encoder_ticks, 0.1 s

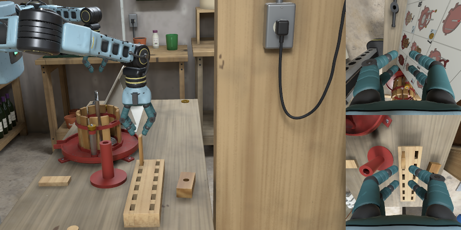R joints 103 52 -118 101 95 -71 58, 479 -247 166, 0 0 -100, 98 -20 0, 20, tips 19 -18 131, 19 18 131, -19 18 131, -19 -18 131. L joints 117 88 -118 128 90 -89 -141, 361 338 231, 0 0 -100, 100 -1 0, 21, tips 18 19 131, 19 -18 131, -19 -19 131, -19 19 131. Torso joints 747. Base. Camera 387 -1365 596, 16 93 -33, 98 -18 -3
3218,2640,704,3197,3124,1242,2707,20,19,-18,131,19,18,131,-19,18,131,-19,-18,131,3377,3051,708,3503,3071,1039,441,21,18,19,131,19,-18,131,-19,-19,131,-19,19,131,747,0,0,2048

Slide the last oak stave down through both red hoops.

3212,2636,703,3195,3120,1248,2710,20,19,-17,131,19,19,131,-19,18,131,-19,-18,131,3377,3051,708,3503,3071,1039,441,22,18,19,131,19,-19,131,-19,-19,131,-19,20,131,747,0,0,2048
